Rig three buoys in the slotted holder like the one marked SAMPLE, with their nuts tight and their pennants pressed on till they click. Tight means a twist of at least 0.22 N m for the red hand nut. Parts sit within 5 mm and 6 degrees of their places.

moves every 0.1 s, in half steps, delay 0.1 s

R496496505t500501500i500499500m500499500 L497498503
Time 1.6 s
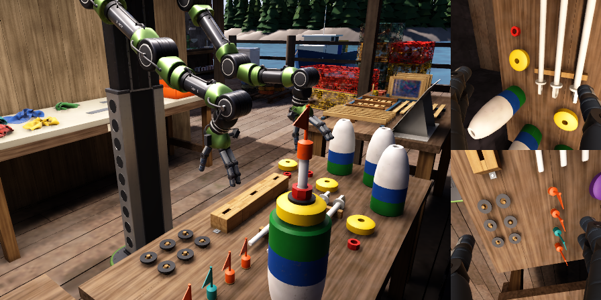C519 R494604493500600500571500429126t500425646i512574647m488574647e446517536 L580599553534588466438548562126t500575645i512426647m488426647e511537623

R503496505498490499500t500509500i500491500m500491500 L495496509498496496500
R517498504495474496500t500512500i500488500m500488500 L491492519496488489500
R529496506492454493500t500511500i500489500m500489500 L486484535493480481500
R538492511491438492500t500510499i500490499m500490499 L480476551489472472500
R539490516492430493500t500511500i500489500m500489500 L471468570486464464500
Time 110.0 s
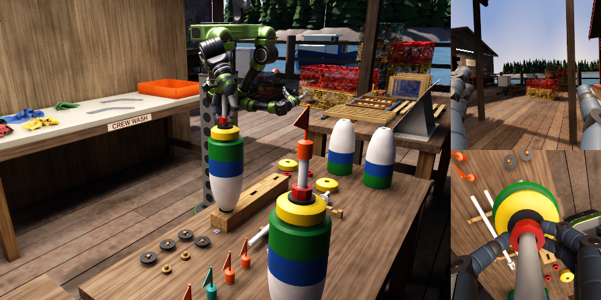C519 R500572541500600501457499590032t500475644i512525646m488524646e494568627 L617601831521462590598512482126t500575645i512426647m488426647e520616837

hold
hold
hold
hold
R500496503500498500500t500509498i500492498m500494499
R500496503500488500500t500502500i500498500m500499500
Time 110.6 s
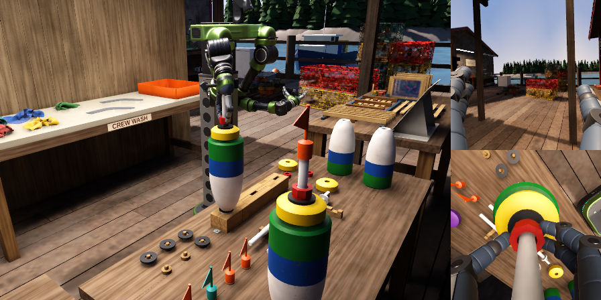C519 R500572541500600500472500596032t500475644i512525646m488524646e495568627 L617601831521462590598512482126t500575645i512426647m488426647e520616837

R499496504500448500500t500499500i500501500m500501500
R500496506500404500500t500498500i500502500m500502500
R499498504500374500500t500497500i500503500m500504500
R500496503500364497500t500496500i500504500m500504500
R500496503500368497500m500504500
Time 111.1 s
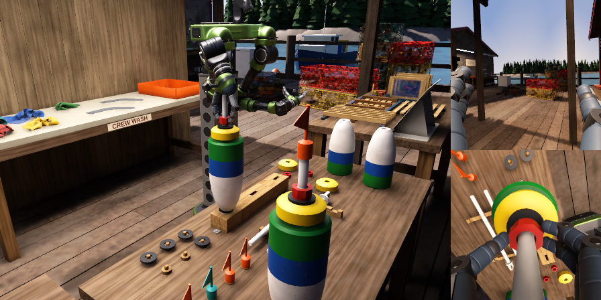C519 R500572541499600500423499564038t500472645i512528647m488527646e490560625 L617601831521462590598512482126t500575645i512426647m488426647e520616837

R502496504500374497500t500500501i500498500m500499500
R503496505498408499500t500510500i500492500m500496500
Rt500502500i500499500m500499500
R500498503498514499500t500505499i500496499m500495500
R499498502500564500500t500508497i500492498m500491498
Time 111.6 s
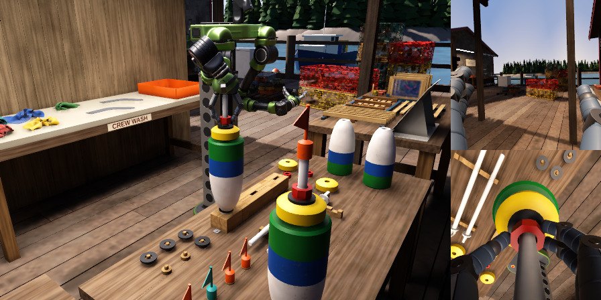C519 R501572541500600500400500498036t500474645i512527647m488527646e489545623 L617601831521462590598512482126t500575645i512426647m488426647e520616837

R497500503500600500500t500514495i500488497m500488497
R500498503500620500500t500510497i500493498m500491498
R500498503498632499500m500491498
R500498503498638499500t500510498i500493499m500490498
R500498503498624499500t500507498i500495499m500493498
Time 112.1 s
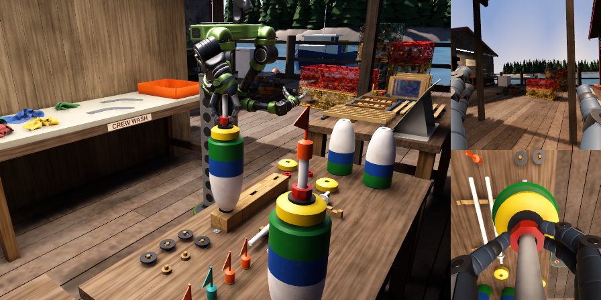C519 R500572541499600501432499573032t500475644i512524646m488526646e492565626 L617601831521462590598512482126t500575645i512426647m488426647e520616837

R500496503497580500500t500502500i500499500m500498500
R500496503499520502500t500499500i500501500m500501500
R500498503500450500500t500498500i500503500m500503500
R499498504502398501500t500497500i500504500m500504500
R499498504500370500500t500496500i500504500m500504500
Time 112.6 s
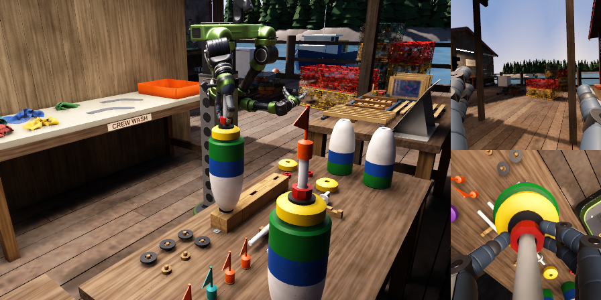C519 R500572541500600501452499588036t500473645i512526646m488528647e492566626 L617601831521462590598512482126t500575645i512426647m488426647e520616837

R502496504498364499500
R502496504500368497500i500502500
R502496504500378497500t500502500i500497500m500496500
R500494506500416497500t500510500i500490500m500489500
R500496506498464499500t500503500i500497500m500497500
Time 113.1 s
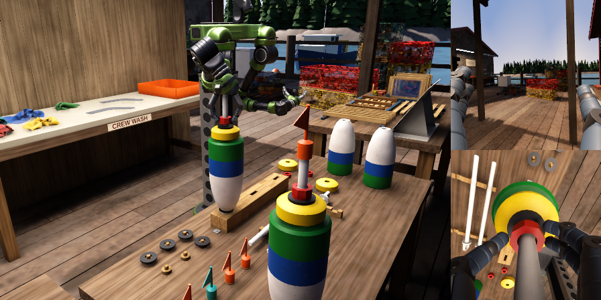C519 R500573541499600500400499507040t500471645i512528646m488529647e489545623 L617601831521462590598512482126t500575645i512426647m488426647e520616837

R500498503500526500500m500498500
R499498502500572500500t500503499i500497499m500497499
R499500502500606500500t500510497i500492498m500492498
R500498503500624500500t500516496i500487497m500488497
R500498503497634500500t500513496i500490498
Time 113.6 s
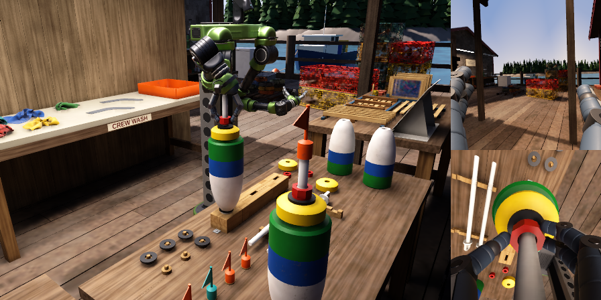C519 R500572541499600501410499543033t500475645i512523646m488525647e490559625 L617601831521462590598512482126t500575645i512426647m488426647e520616837

R500498503497638500500t500514496m500487497
R500498503497616500500t500507498i500495499m500493498
R500496503498570499500t500501500i500499500m500499500
R500496503500504500500t500498500i500501500m500501500
R499498504500438500500t500497500i500503500m500503500
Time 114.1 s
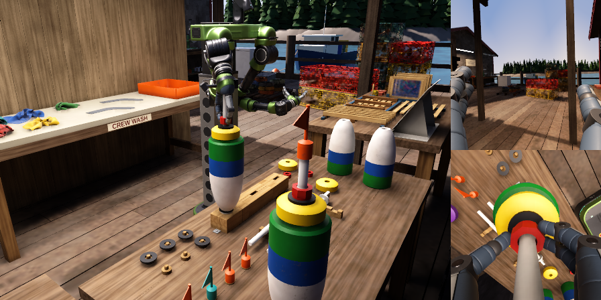C519 R500572541500600500470500595033t500474645i512524647m488526647e495568627 L617601831521462590598512482126t500575645i512426647m488426647e520616837

R499498504500390500500t500497500i500504500m500504500
R502498504500368500500t500495500i500506500m500505500
R502496504498364499500t500495500i500505500
R502496504498370499500t500497500m500502500
R502496504500384497500t500505501i500495500m500494500
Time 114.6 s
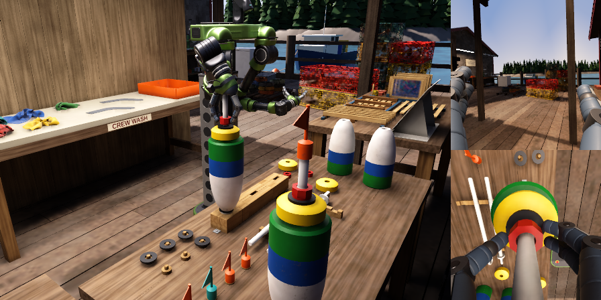C519 R500573541499600500408499539045t500468645i512530647m488531647e489555624 L616601831521462590598512482126t500575645i512426647m488426647e520616837

R502494504500426497500t500511501i500489500m500488500
R499494504498476499500t500508500i500493500m500492500
R497498503500536500500t500503499i500497499m500498499
R499500502500580500500t500508496i500494497m500496497
R500500503500610500500t500513495i500489496m500491497
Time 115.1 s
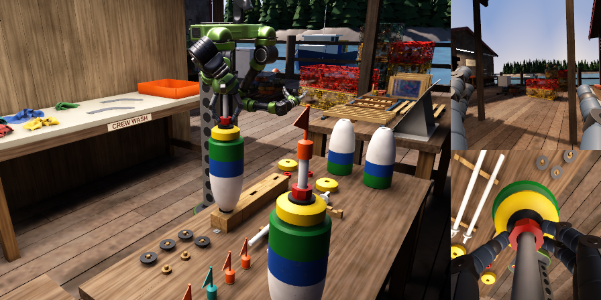C519 R500572541499600500401499512034t500474646i512525647m488524647e489551623 L617601831521462590598512482126t500575645i512426647m488426647e520616837

R500498503500626500500
R500496503498634499500t500513496i500487497m500490498
R500496503497638500500
R500496503497608500500
R500496503497562500500
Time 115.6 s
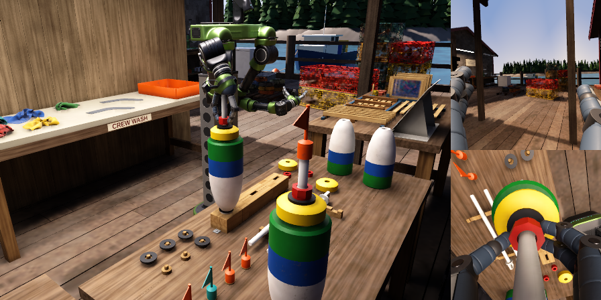C519 R500573541500600501456499590031t500476644i512525646m488522646e494568627 L617601831521462590598512482126t500575645i512426647m488426647e520616837

hold
hold
hold
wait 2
R500496503500498500500t500506499i500494499m500496499
R500496503500490500500t500499500i500501500m500501500
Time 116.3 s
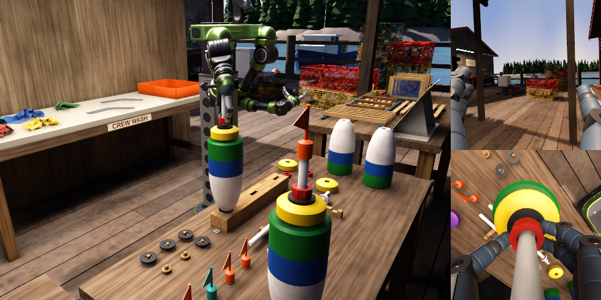C519 R500573541500600500472500596031t500475645i512525646m488522646e495568627 L617601831521462590598512482126t500575645i512426647m488426647e520616837

R499496504500450500500t500498500i500502500m500502500
R499496504500404500500t500497500i500503500m500503500
R499498504500372500500t500497500i500503500m500504500
R500496503500364497500t500495500i500504500m500506500
R502496504500368497500t500495500m500506500
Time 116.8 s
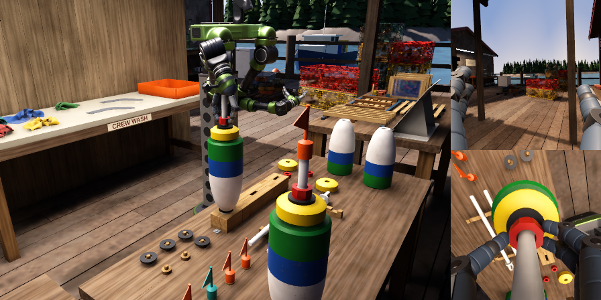C519 R500573541499600501423499564039t500471645i512529647m488526646e490560625 L617601831521462590598512482126t500575645i512426647m488426647e520616837

R502496504500374497500t500501501i500498500m500500501
R502496504498408499500t500511501i500489500m500491501
Rt500502500i500498500m500498500
R499498504498514499500t500508498i500493499m500493499
R500498503500564500500t500511496i500492497m500491497
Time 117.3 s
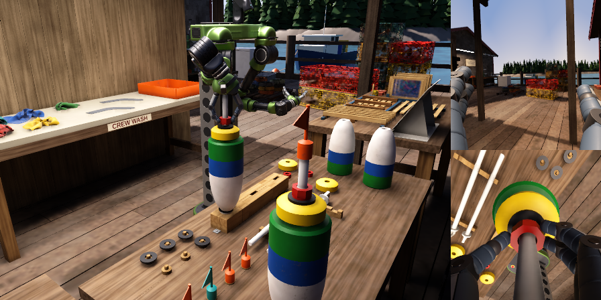C519 R501573541500600500400500498036t500473646i512526647m488526647e489545623 L617601831521462590598512482126t500575645i512426647m488426647e520616837

R499500502500600500500t500514495i500489496m500488496
R500498503500620500500t500514496i500489497m500486496
R500498503498632499500
R502498504498638499500
R502498504498624499500t500509498i500493499m500491498
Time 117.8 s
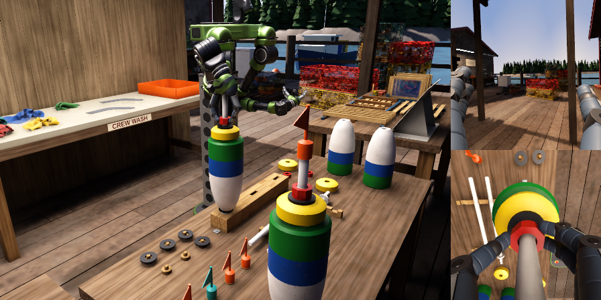C519 R500573541500600501432499573031t500476645i512523646m488525646e492565626 L617601831521462590598512482126t500575645i512426647m488426647e520616837

R500498503497580500500t500502500i500499500m500498500
R500498503499520502500t500499500i500501500m500501500
R500498503502450501500t500498500i500503500m500503500
R499498504502398501500t500497500i500504500m500504500
R499498504500370500500t500496500i500504500m500504500
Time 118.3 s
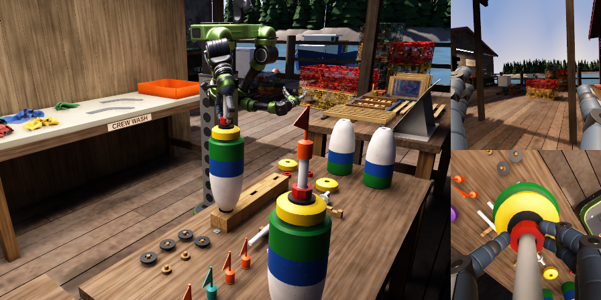C519 R500573541499600501452499588036t500473645i512525646m488527647e493566626 L617601831521462590598512482126t500575645i512426647m488426647e520616837

R500496503498364499500
R502496504500368497500i500503500
R502494504500378497500t500503500i500497500m500496500
R500494506500418497500t500510500i500492500m500489500
R500494506498464499500t500502500i500498500m500498500
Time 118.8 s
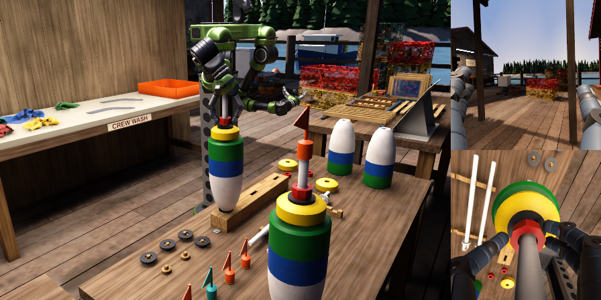C519 R500573541499600500400499507040t500471645i512528646m488529647e489545623 L617601831521462590598512482126t500575645i512426647m488426647e520616837

R500498503498524499500t500505499i500495499m500496499
R499500502500572500500t500510496i500491497m500493497
R499500502500606500500t500514495i500489497m500490497
R500498503500624500500t500512496
R500498503498634499500t500513496i500488497m500490498
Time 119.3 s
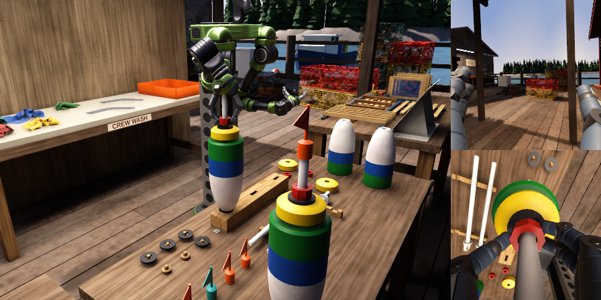C519 R500573541499600501409499543032t500476644i512525646m488524646e490560625 L617601831521462590598512482126t500575645i512426647m488426647e520616837

R500498503498638499500i500487497
R500498503497616500500t500507499i500493499m500495499
R500496503497570500500t500501500i500499500m500500499
R500498503499504502500t500499500i500502500m500502500
R499498504502438501500t500498500i500503500m500503500
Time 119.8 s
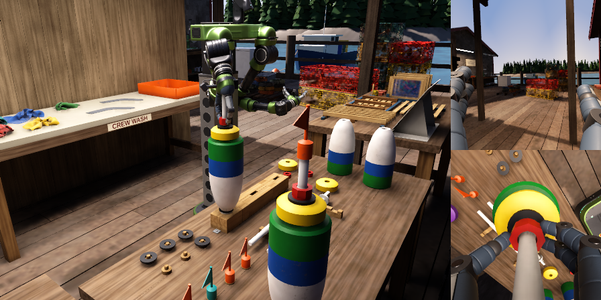C519 R500573541500600500470500595034t500475645i512526646m488525646e495569627 L617601831521462590598512482126t500575645i512426647m488426647e520616837

R499498504502390501500t500497500i500504500m500504500
R499496504500368500500t500497500
R500496503500364497500m500503500
R502496504500368497500
R503496505500384497500t500504501i500495500m500496501
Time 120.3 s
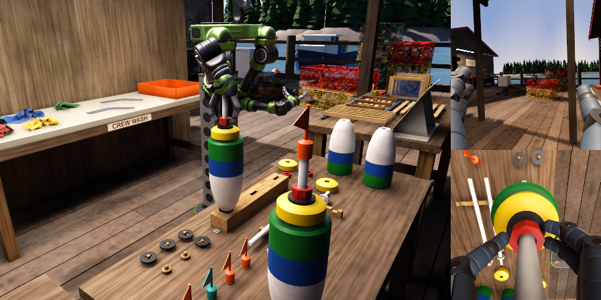C519 R500573541499600501408499539042t500471645i512530646m488529646e489554624 L616601831521462590598512482126t500575645i512426647m488426647e520616837

R502496504500426497500i500496500m500496501
R502496504498476499500t500504500m500497500
R499496502498536499500t500503500i500497500m500497500
R499498502500580500500t500500499i500495500m500499500
R497498503500610500500t500504499i500498499m500496499
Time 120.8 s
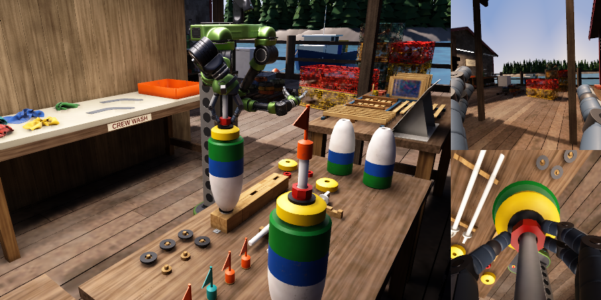C519 R500573541500600500401500512035t500474646i512526647m488527647e489552623 L617601831521462590598512482126t500575645i512426647m488426647e520616837

R499498504500626500500t500510497i500495499m500491498
R502498504498634499500t500516495i500492497m500487496
R502498504498638499500m500487496
R502496501497608500500i500491497m500486496
R500496503497562500500
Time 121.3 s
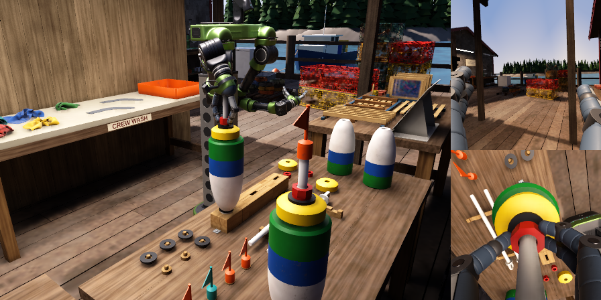C519 R500573541500600501456500590032t500476645i512523646m488527646e494568627 L617601831521462590598512482126t500575645i512426647m488426647e520616837

R500496503i500492498
hold
hold
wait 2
Rt500506498i500496499m500493498
R500496503500490500500t500499500i500501500m500501500
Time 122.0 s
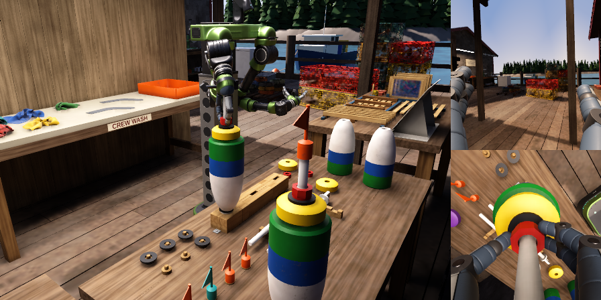C519 R500573541500600500472500596032t500476645i512523646m488526646e495569627 L617601831521462590598512482126t500575645i512426647m488426647e520616837

R500496503500450500500t500498500i500502500m500502500
R499496504502404501500t500497500i500503500m500503500
R499498504500374500500t500497500i500504500m500504500
R500498506498364499500t500495500i500505500
R500498503500368497500t500495500m500502500
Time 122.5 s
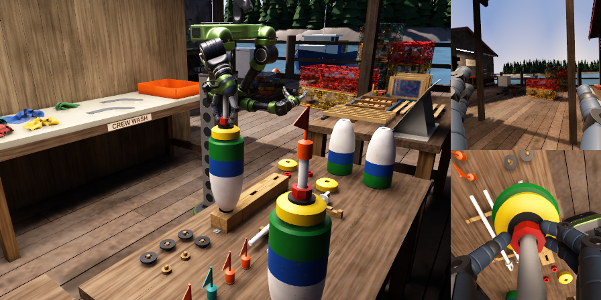C519 R500573541499600501423499564039t500472645i512527646m488530647e490561625 L617601831521462590598512482126t500575645i512426647m488426647e520616837

R502496504500374497500t500500501i500500501m500498500
R502494504500408497500t500510501i500490501m500489500
Rt500508501i500493501m500492500
R499498504500514500500t500505499i500496499m500496499
R499500502499564502500t500508496i500493497m500495498
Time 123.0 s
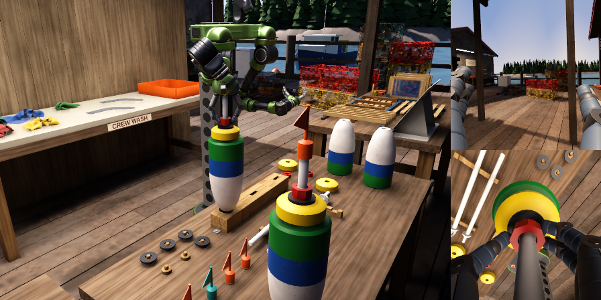C519 R501573541500600500400500498034t500474646i512526647m488525647e488545623 L617601831521462590598512482126t500575645i512426647m488426647e520616837

R499500502499600502500t500514494i500489496m500490497
R500498503498620499500
R500498503498632499500t500514496i500487497m500489498
R500496503498638499500
R500496503498624499500t500509497i500492498m500493498
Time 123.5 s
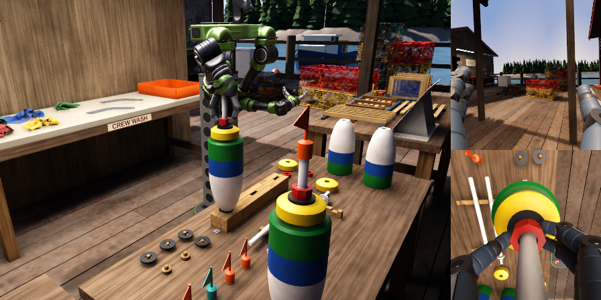C519 R500574541500600501432499573032t500476645i512525646m488524646e492566626 L617601831521462590598512482126t500575645i512426647m488426647e520616837

R500496503497580500500t500502499i500498499m500499499
R500496503497520500500t500499500i500501500m500502500
R500496506500450500500t500498500i500503500m500503500
R499496504502398501500t500497500i500504500m500504500
R499498504500370500500t500497500i500504500m500504500
